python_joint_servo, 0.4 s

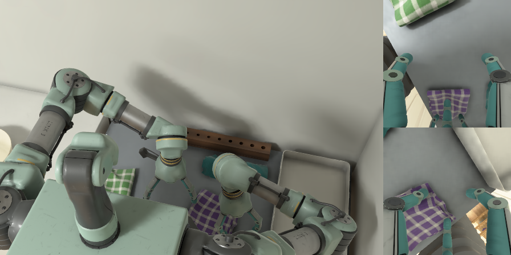R joints 50 42 -71 123 112 -137 -71, 361 -221 21, -5 -17 -98, -95 -30 10, 84, tips 0 -50 147, 43 25 147, -43 25 147. L joints 90 8 -114 103 -120 83 88, 410 -5 52, 0 5 -100, 96 26 1, 142, tips 0 81 147, 70 -40 146, -70 -40 147. Torso joints 391. Camera -302 -239 1205, 63 15 -76, 24 -97 0
right.servo_j([0.872, 0.732, -1.247, 2.149, 1.961, -2.399, -1.247])
right.gripper.move(0.084)
right.move_thumb(0.000, -0.050, 0.147)
right.move_index(0.043, 0.025, 0.147)
right.move_middle(-0.043, 0.025, 0.147)
left.servo_j([1.564, 0.142, -1.981, 1.802, -2.088, 1.446, 1.532])
left.gripper.move(0.142)
left.move_thumb(0.000, 0.081, 0.147)
left.move_index(0.070, -0.040, 0.146)
left.move_middle(-0.070, -0.040, 0.147)
torso.move(0.391)

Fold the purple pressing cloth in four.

right.servo_j([0.884, 0.703, -1.268, 2.133, 1.963, -2.402, -1.227])
right.gripper.move(0.091)
right.move_thumb(0.000, -0.053, 0.147)
right.move_index(0.045, 0.026, 0.147)
right.move_middle(-0.047, 0.027, 0.147)
left.move_index(0.069, -0.040, 0.147)
